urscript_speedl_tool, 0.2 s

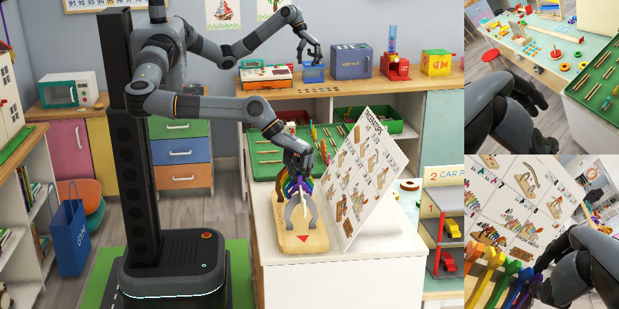R 151 635 1272, 5 98 -18, 93 -11 -35, 2, tips 16 32 123, 24 56 125, 6 45 64, -14 43 56. L 295 559 2235, -22 95 -24, -92 -12 36, 42, tips 17 -17 124, 26 -76 125, 6 -76 124, -13 -40 66. Base. Camera 814, -2 40 92, 100 6 0

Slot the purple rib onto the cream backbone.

speedl(in_tool([0.000, 0.000, 0.000, 0.00, 0.00, 0.00]), a=5) # right
rq_move(242) # right
set_thumb([-0.015, -0.052, 0.010]) # right
set_index([0.000, 0.045, 0.015]) # right
set_middle([0.000, 0.000, 0.000]) # right
set_ring([0.000, 0.000, 0.000]) # right
speedl(in_tool([0.000, 0.000, 0.000, 0.00, 0.00, 0.00]), a=5) # left
rq_move(143) # left
set_thumb([0.000, 0.000, 0.000]) # left
set_index([0.000, 0.000, 0.000]) # left
set_middle([0.000, 0.000, 0.000]) # left
set_ring([0.000, 0.000, 0.000]) # left
set_base([0.000, 0.000, 0.00])
